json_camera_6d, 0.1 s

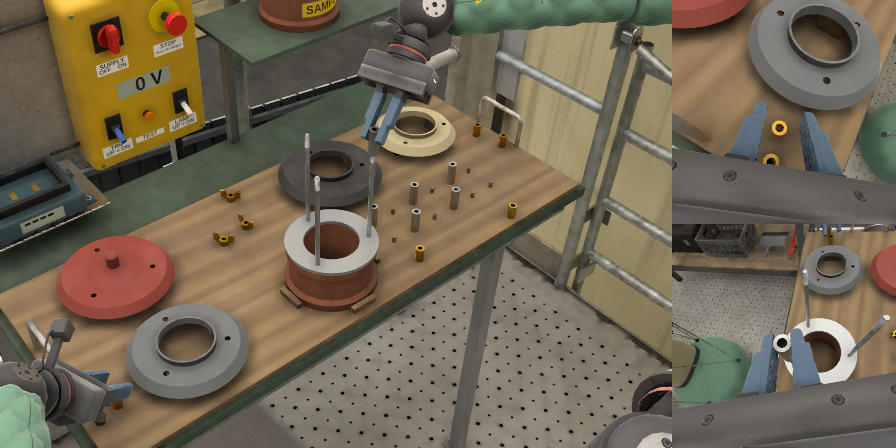R 59 -138 1264, -39 92 -5, -86 -34 37, 15. L -328 235 1209, 36 10 93, 87 34 -37, 34. Base. Camera 1043, 1 -75 -66
{"right": {"position": [0.059, -0.138, 1.264], "rotation": [-0.322, -0.184, -0.929, -0.864, -0.343, 0.368], "gripper": 0.015}, "left": {"position": [-0.328, 0.235, 1.209], "rotation": [0.352, -0.935, -0.036, 0.865, 0.340, -0.368], "gripper": 0.034}, "base": [0.000, 0.000, 0.000]}

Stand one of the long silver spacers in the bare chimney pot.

{"right": {"position": [0.058, -0.130, 1.271], "rotation": [-0.322, -0.184, -0.929, -0.864, -0.343, 0.368], "gripper": 0.000}, "left": {"position": [-0.328, 0.235, 1.209], "rotation": [0.353, -0.935, -0.036, 0.865, 0.341, -0.367], "gripper": 0.034}, "base": [0.000, 0.000, 0.000]}
